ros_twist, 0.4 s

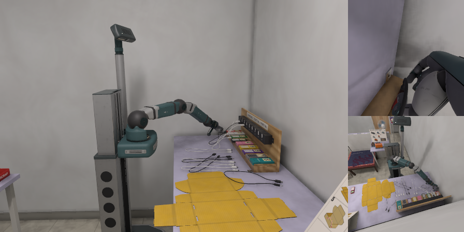R 669 609 45, 86 8 -51, -10 100 0, 13, tips 17 29 107, 17 70 110, 6 44 74. Base. Camera 289 -1301 580, -2 98 -20, 100 1 -3

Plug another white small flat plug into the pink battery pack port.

twist: {linear: {x: -0.071, y: 0.002, z: 0.080}, angular: {x: -0.03, y: 0.43, z: -0.12}}
gripper: {position: 0.010}
thumb: {thumb_x: 0.000, thumb_y: 0.000, thumb_z: 0.000}
index: {index_x: 0.004, index_y: -0.023, index_z: -0.007}
middle: {middle_x: 0.000, middle_y: 0.000, middle_z: 0.000}
cmd_vel: {linear: {x: -0.001, y: 0.000}, angular: {z: 0.006}}
